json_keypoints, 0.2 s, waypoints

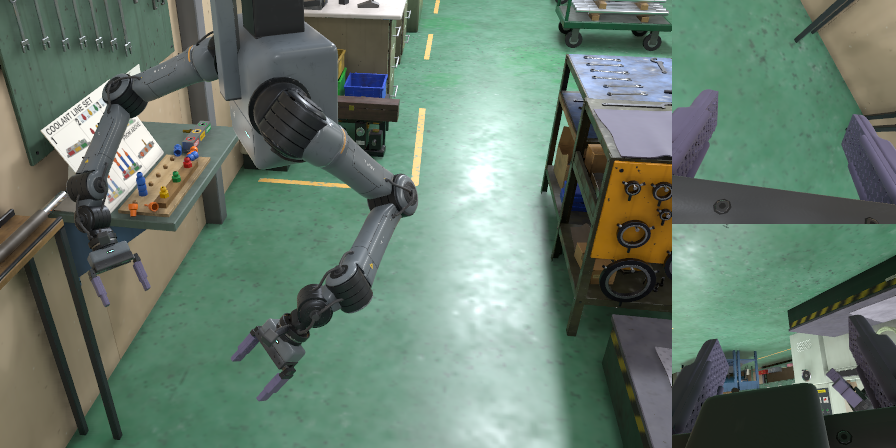R 412 -21 803, -20 68 -71, -95 -31 -2, 94. L 196 379 818, 66 -7 -74, 26 -91 32, 94. Base. Camera 367 1333 1791, -30 -79 -53, -93 36 -1
{"right": {"points": [436.1, -101.9, 887.9, 466.0, -3.0, 804.4, 357.6, -38.1, 801.7]}, "left": {"points": [116.0, 386.8, 907.4, 210.7, 326.8, 836.1, 180.9, 430.8, 800.2]}, "base": [0.0, 0.0, 0.000]}

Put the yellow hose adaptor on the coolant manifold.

{"right": {"points": [432.4, -106.8, 890.7, 444.7, -15.8, 805.1, 373.6, -36.2, 805.2]}, "left": {"points": [116.0, 386.8, 907.0, 210.7, 326.8, 835.7, 180.9, 430.8, 799.7]}}
